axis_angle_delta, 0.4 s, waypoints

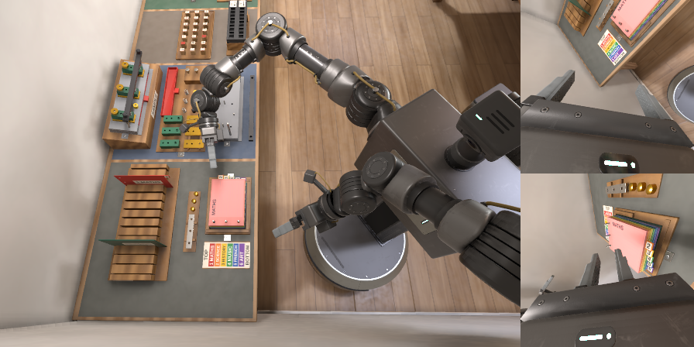R 513 -429 143, 39 81 -44, -10 -43 -89, 27. L 431 -96 285, 59 -19 -78, -79 1 -61, 110. Base. Camera 575 22 1063, -18 -34 -92, -85 53 -3

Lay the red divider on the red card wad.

right position: 6.0 -1.7 3.1; rotation: -0.69 -0.48 -0.55 30.8; gripper: 1.5
left position: 0.0 0.0 0.0
base: 0.0 0.0 0.0
